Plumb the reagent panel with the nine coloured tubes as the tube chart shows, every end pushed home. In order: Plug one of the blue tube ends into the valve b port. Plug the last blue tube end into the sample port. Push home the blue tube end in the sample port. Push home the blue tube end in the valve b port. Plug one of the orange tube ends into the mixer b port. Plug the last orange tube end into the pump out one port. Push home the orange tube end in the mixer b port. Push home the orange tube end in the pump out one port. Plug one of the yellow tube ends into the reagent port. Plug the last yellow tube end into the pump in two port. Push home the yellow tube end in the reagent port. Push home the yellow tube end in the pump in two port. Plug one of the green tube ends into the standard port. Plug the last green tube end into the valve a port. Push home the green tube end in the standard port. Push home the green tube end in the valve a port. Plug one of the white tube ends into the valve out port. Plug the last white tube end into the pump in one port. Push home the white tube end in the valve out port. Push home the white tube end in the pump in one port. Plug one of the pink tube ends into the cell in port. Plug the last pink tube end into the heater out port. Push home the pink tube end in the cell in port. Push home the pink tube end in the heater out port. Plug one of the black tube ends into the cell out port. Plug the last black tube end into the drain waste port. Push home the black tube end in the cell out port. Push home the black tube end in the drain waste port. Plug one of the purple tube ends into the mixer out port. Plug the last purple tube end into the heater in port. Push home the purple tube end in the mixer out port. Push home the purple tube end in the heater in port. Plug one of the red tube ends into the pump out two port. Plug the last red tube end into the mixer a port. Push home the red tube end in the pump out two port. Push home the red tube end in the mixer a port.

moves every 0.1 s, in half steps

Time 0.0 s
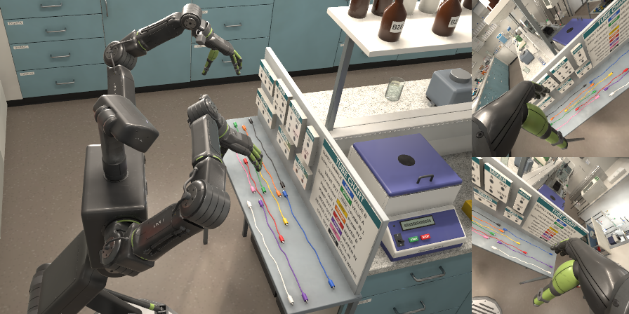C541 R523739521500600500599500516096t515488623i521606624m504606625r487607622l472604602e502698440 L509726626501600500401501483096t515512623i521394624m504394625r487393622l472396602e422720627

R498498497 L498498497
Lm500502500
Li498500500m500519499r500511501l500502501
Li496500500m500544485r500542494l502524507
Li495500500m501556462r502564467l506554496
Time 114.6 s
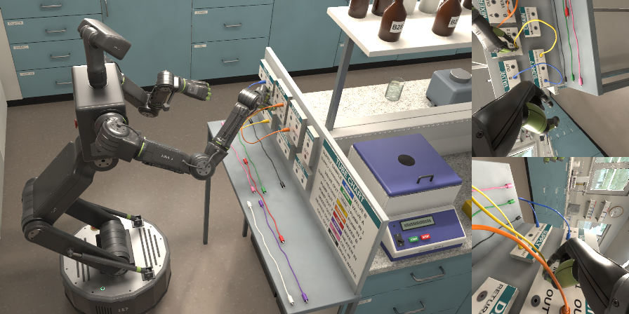C541 R561785658576560525468501595003t516534624i516559625m507545563r490543556l478542551e495797580 L493803699528559575406500535011t515472624i515434626m507457574r490460566l479461560e432829711

R489502495504502485500t500496500i499504500
R481504494509504474500i500503500
R473506492510504469500e470560474 L496498498
R473504492511504466500t500498500i500501500m500498503r500499504l501498502
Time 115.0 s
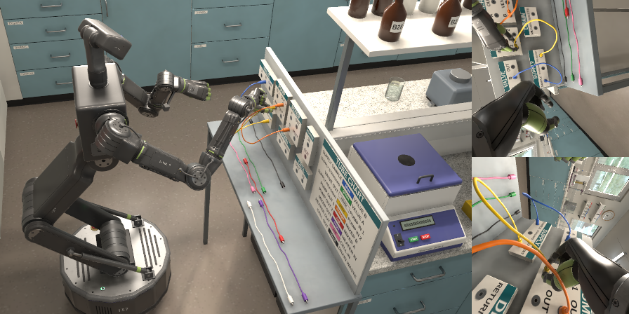C541 R558786657586543527470501595008t516531624i516563625m507545563r490543556l478542551e491805576 L493803698528559575406500535011t515472624i515434626m507457574r490460566l479461560e432829711

R474506494511504466500i499501500m500499506l500499503
R478506493510504469500r500498507l501498505
R485502496506502481500m499500504l500500504
R494498499r500500503
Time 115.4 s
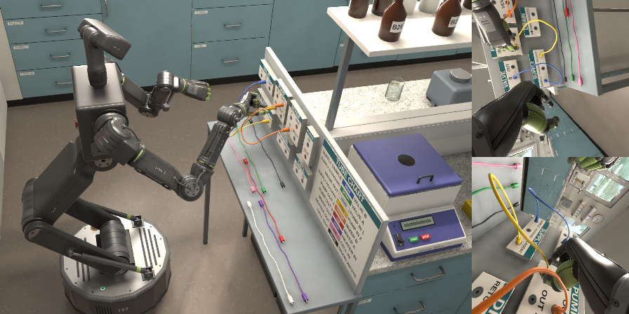C541 R554786656593525527472501596009t515530624i515563625m506544569r490541563l478540556e485815571 L493803698528559575406500535011t515472624i515434626m507457574r490460566l479461560e432829711

Rm499500502r500500502l500500502
Rm500500502r500500502
Rm500500502
R497498499t500498501i500502500m500500502l501500501
Rm500500502r500499501l501500501
R496498498m500500502
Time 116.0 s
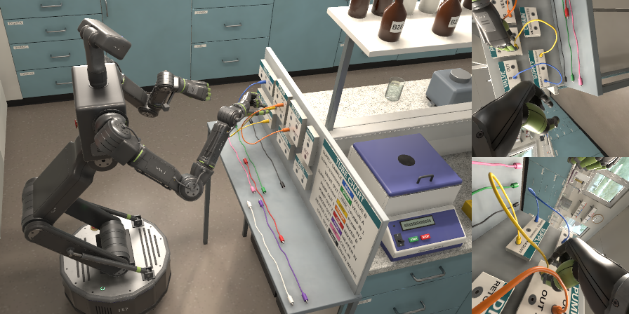C541 R555786656593526527472501596011t515528625i516565626m506544572r490540565l479540559e485815571 L493803698528559575406500535011t515472624i515434626m507457574r490460566l479461560e432829711

R491496497m500500502
R483492492m500500502l500499501
R465482485
R448472477500502500500
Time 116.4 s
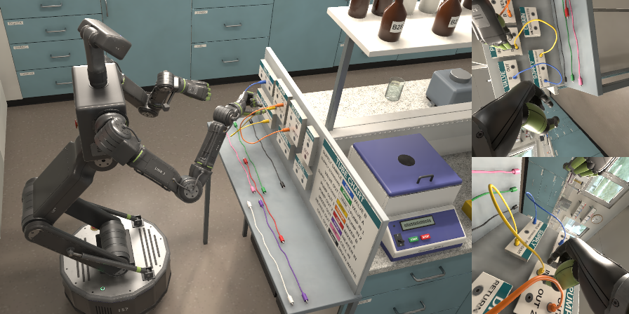C541 R549784653593526527472501596012t515528625i516566626m506544574r490540566l478539560e484816570 L493803699528559575406500535011t515472624i515434626m507457574r490460566l479461560e432829711

R431468470499506506500
R419466466498510511500e499502498
R409470466495518518500
R405478464495524525500
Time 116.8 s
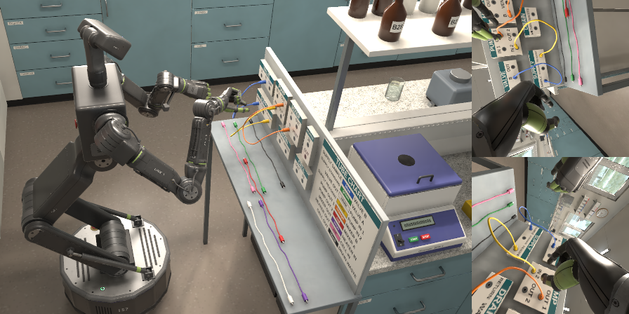C541 R534778647593533519479501598012t515528625i516566626m506544574r490540566l478539560e484816569 L493803698528559575406500535011t515472624i515434626m507457574r490460566l479461560e432829711

R419492456497530524500
R442508443498532521500
R470526424500534517500e489510484
R494538410502538513500e474526462
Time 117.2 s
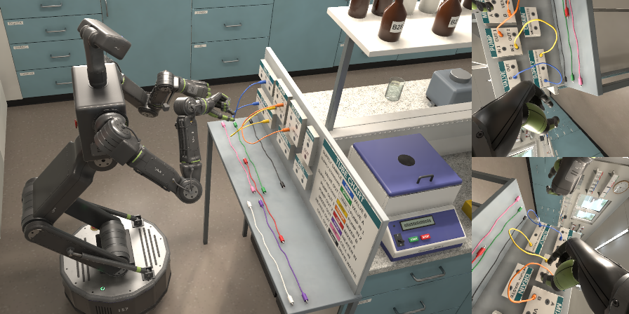C541 R521781631588548496505500600012t515528625i516566626m506544574r490540566l478539560e484815569 L493803699528559575406500535011t515472624i515434626m507457574r490460566l479461560e432829711

R509546404502538511500e465530449
R513548402502538511500
R513548402501538509500
R513548402501538509500
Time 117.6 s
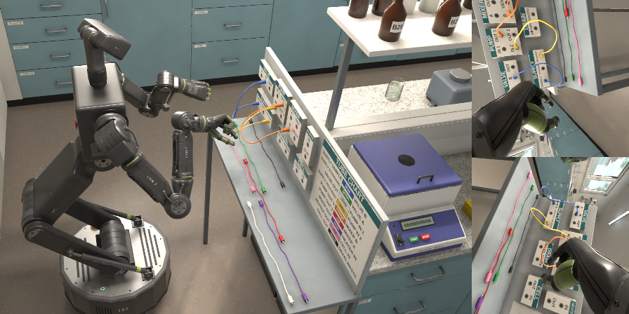C541 R523791612581553475530499595012t515528625i516566626m506544574r490540566l478539560e475822556 L493803698528559575406500535011t515472624i515434626m507457574r490460566l479461560e432829711

R513548402503536508500
R512546404503536508500
R511540417502532506500e451516461
R508532434501526504500
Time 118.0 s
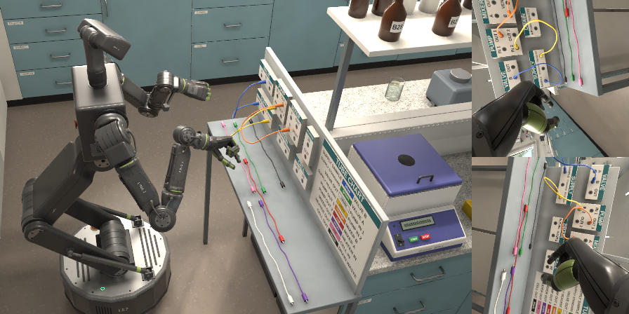C541 R526802589568558456555499584012t515528625i516566626m506544574r490540566l478539560e464826544 L493803698528559575406500535011t515472624i515434626m507457574r490460566l479461560e432829711

R504518463499516503500
R499504488
hold
hold
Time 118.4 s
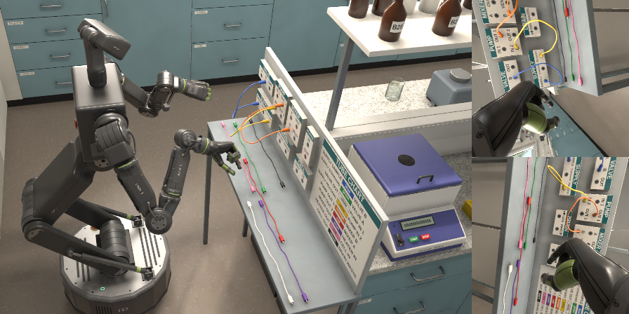C541 R526804586566559453559500581012t515528625i516566626m506544574r490540566l478539560e461826542 L493803698528559575406500535011t515472624i515434626m507457574r490460566l479461560e432829711

R498496501
hold
R494490516500494500500
R489478544500484500500
R484464572500472500500
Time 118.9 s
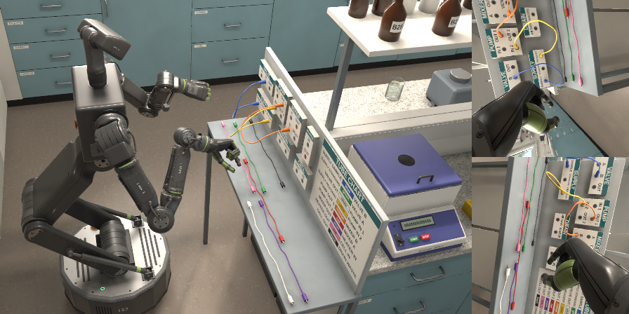C541 R526802590568559456554500584012t515528625i516566626m506544574r490540566l478539560e464826544 L493803698528559575406500535011t515472624i515434626m507457574r490460566l479461560e432829711

R480454591498464501500
R477450601498460501500
R476450603500460500500e557476572
R478450602500460500500e552474576
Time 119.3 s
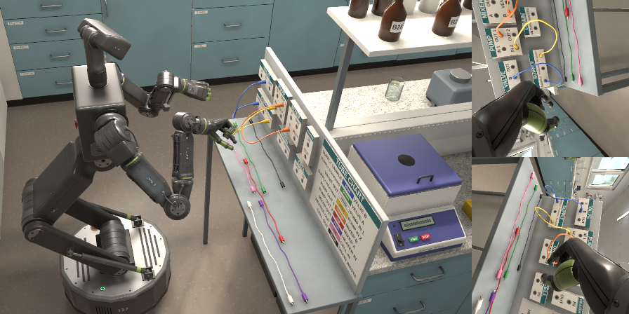C541 R522792611577559476529501596012t515528625i516566626m506544574r490540566l478539560e477821557 L493803698528559575406500535011t515472624i515434626m507457574r490460566l479461560e432829711

R478450602500460500500e548468574
R480450601500460500500e541466571
R480450601501460497500e536464570
R496456593502462492500e525472553
